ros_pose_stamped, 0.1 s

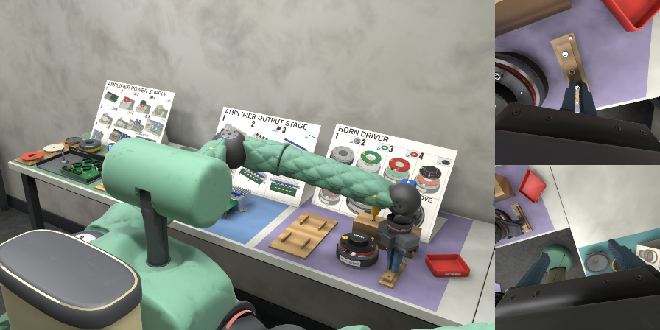R 644 -512 336, 0 0 -100, 0 -100 0, 110. L 708 -236 34, 0 0 -100, -46 -89 0, 9. Camera -435 -538 828, 75 52 -40, 57 -82 0
right_pose: {position: {x: 0.6443, y: -0.5124, z: 0.3357}, orientation: {x: -1.000, y: 0.000, z: 0.001, w: 0.001}}
right_gripper: {position: 0.1100}
left_pose: {position: {x: 0.7083, y: -0.2362, z: 0.0342}, orientation: {x: -0.971, y: 0.238, z: 0.001, w: 0.001}}
left_gripper: {position: 0.0086}

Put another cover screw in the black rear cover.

right_pose: {position: {x: 0.6443, y: -0.5125, z: 0.3357}, orientation: {x: -1.000, y: 0.000, z: 0.001, w: 0.001}}
left_pose: {position: {x: 0.7082, y: -0.2358, z: 0.0349}, orientation: {x: -0.971, y: 0.238, z: 0.001, w: 0.001}}
left_gripper: {position: 0.0069}
